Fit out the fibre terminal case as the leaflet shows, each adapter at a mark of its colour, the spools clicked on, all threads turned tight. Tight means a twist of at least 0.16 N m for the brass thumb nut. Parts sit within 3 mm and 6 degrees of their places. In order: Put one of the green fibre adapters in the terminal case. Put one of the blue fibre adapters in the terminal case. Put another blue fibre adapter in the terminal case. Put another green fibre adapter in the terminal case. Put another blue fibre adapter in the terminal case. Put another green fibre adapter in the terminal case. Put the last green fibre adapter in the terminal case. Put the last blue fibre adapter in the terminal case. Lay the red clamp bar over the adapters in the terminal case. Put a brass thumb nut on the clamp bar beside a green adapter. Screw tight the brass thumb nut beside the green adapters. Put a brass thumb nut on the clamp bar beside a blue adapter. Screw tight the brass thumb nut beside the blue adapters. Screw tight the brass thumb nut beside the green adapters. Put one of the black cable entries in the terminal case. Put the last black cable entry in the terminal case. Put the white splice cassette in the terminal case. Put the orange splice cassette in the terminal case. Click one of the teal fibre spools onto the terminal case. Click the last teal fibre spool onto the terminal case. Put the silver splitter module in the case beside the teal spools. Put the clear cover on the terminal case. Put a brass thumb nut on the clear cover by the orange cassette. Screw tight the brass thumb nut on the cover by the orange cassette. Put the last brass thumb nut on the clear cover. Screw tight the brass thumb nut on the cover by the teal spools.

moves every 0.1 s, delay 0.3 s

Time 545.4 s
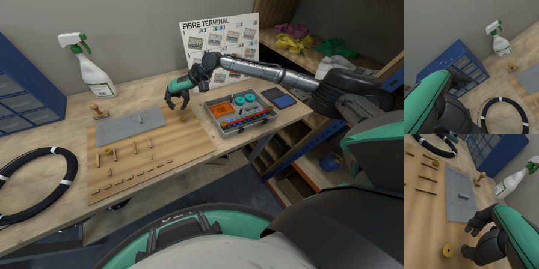C555 R472595350488599500401488501022t515528625i524565626m506565626r490540566l479539560e576548314 L382514278500600500548500412096t515512623i521394624m504394625r487393622l472396602e375524198 E482552

R449501491501483502500
R455503493500484502500e442498497
R464507494500487502500e451497494
R478508496501492501500
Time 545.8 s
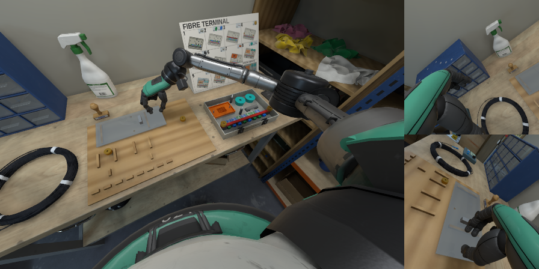C555 R453595346486599496404485477022t515528625i524565626m506565626r490540566l479539560e553552318 L382515278500600500548500412096t515512623i521394624m504394625r487393622l472396602e375524198 E482552

R491505498
hold
hold
hold
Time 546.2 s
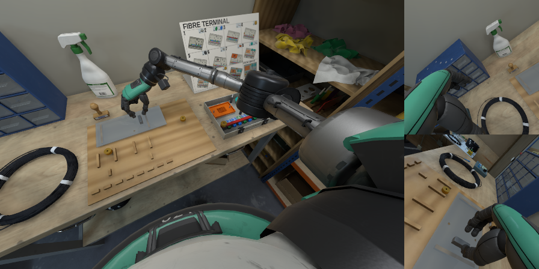C555 R435598342485598492412483456022t515528625i524565626m506565626r490540566l479539560e533551315 L382515278500600500548500412096t515512623i521394624m504394625r487393622l472396602e376524198 E482552

hold
R500506500
R500513501
R500514500
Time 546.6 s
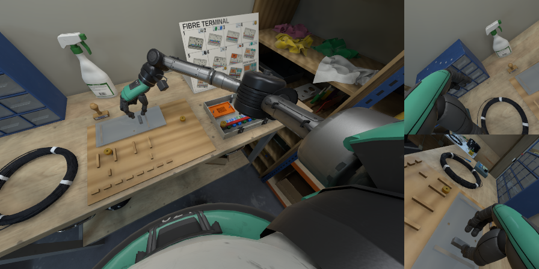C555 R434598342484599493412483456022t515528625i524565626m506565626r490540566l479539560e532551315 L382514278500600500548500412096t515512623i521394624m504394625r487393622l472396602e375524198 E482552

R500511500
R500510500
R500509500
R500506499
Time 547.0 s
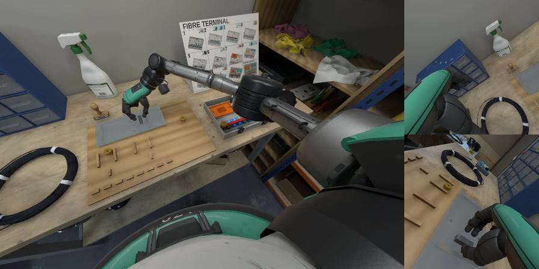C555 R434602342485599492412483456022t515528625i524565626m506565626r490540566l479539560e531553314 L382514278500600500548500412096t515512623i521394624m504394625r487393622l472396602e375524198 E482552

hold
hold
Rt500502500i500496500m500497500
Rt500504500i500494500m500494500
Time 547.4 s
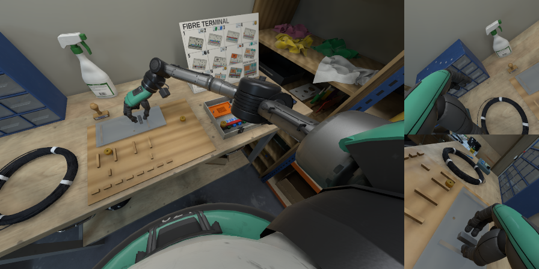C555 R434605342484599493412483456022t515528625i524565626m506565626r490540566l479539560e531554314 L382514278500600500548500412096t515512623i521394624m504394625r487393622l472396602e375524198 E482552

Ri500494500
Rt500505500i500495500m500494500
R500503500t500504500i500499499m500499499
Rt500501500i500497499m500498499
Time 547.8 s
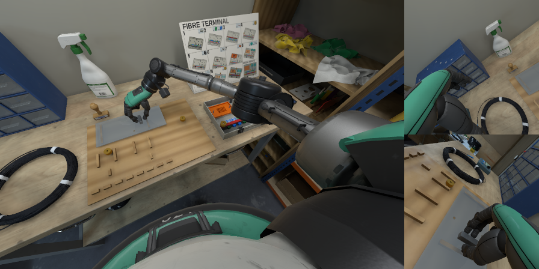C555 R434605342485599493412483456016t515531624i524561626m506562626r490540566l479539560e531554314 L382514278500600500548500412096t515512623i521394624m504394625r487393622l472396602e375524198 E482552

Rt501512496i498492497m500493496r500501498l500501498
Rt503523490i497486495m499487494r500500497l500500497
R501501500t503524489i497485494m499486493r500500497l501500497
R501496500t503522491i498486495m499487495r500500497l501500497
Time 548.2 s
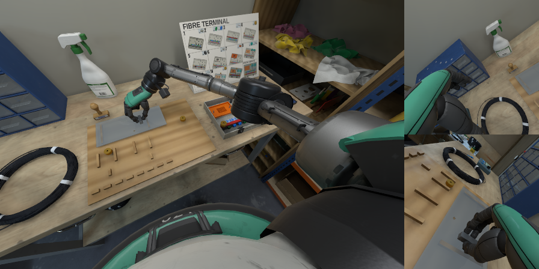C555 R434605342485599493412483456010t515534624i524560626m506560626r490540566l479539560e531554314 L382514278500600500548500412096t515512623i521394624m504394625r487393622l472396602e375524198 E482552

R500490501t503520492m500488495r500500497
R500486500t503520492i498488496m500489495r500500497l500500498
R500486499t502518493i498490496m500491495r500500497l500500498
R500490500t502515495i498491497m500492496l500500498
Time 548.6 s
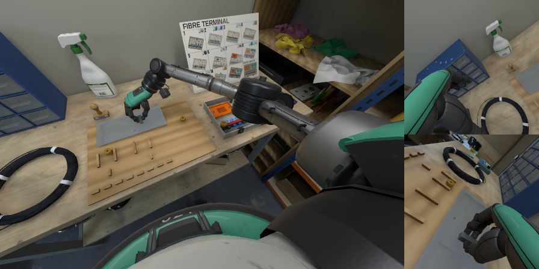C555 R435605342485599493412483456006t515536623i524558625m505558625r490540563l479539557e531554314 L382514278500600500548500412096t515512623i521394624m504394625r487393622l472396602e375524198 E482552

R500495500t501513496i498492497m500493497r500501497l500501498
Rt501511496i498493497m500494497l500501498
Rt501510497i498493498
R502498500t501509497i499494498m499495498r499501498l500501499
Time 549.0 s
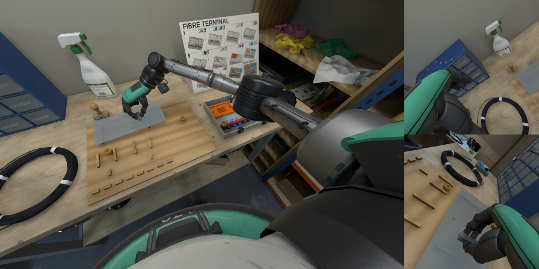C555 R435600342485599493412483456007t515536624i524557625m506558625r490540560l479539554e532553314 L382514278500600500548500412096t515512623i521394624m504394625r487393622l472396602e375524198 E482552

R510491502t501511497l500501499
R522483505m499494497
R537485510499501501500r500502499l500501499e537496508
R549491512t502510497m500494497e545498506
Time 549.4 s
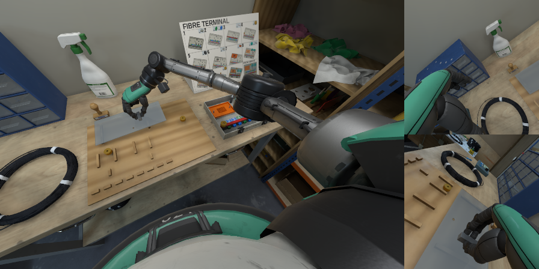C555 R435600342485599493412483456008t515535624i524558626m506558625r490541557l478541552e532553314 L382514278500600500548500412096t515512623i521394624m504394625r487393622l472396602e375524198 E482552

R556497514e547501502
R557498514499500500500e545502498
R557499514t501509497m500495498e542501496
R557498514499501500500e540499494
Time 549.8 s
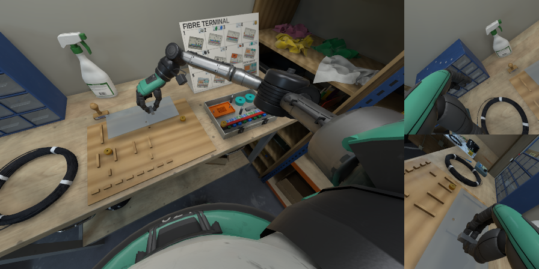C555 R451595347484598493411482457008t515535624i524557626m506558625r490543556l478542551e546551317 L382514278500600500548500412096t515512623i521394624m504394625r487393622l472396602e375524198 E482552

R557499514e537499493
R557499514e534498492
R556500514499500500500e531497491
R556498514t501510497e528496491
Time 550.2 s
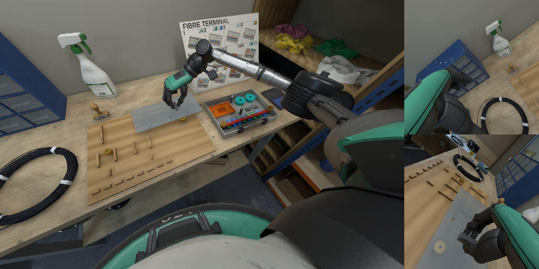C555 R475594353484598492411482458008t515535624i524557626m507558626r490543556l478542551e564552316 L382515278500600500548500412096t515512623i521394624m504394625r487393622l472396602e375524198 E482552

R556498514499501500500e526495490
R556499514e522495491
R556499515499501500500e519495491
R556499514e516495493
